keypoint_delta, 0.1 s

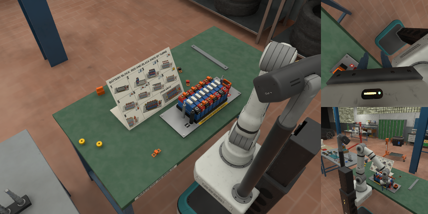R 540 974 891, 0 100 -1, 8 -1 -100, 36. Base. Camera 1117, -1 76 65, 100 1 0

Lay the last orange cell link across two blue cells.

R451485551495500501499500501 B500500500
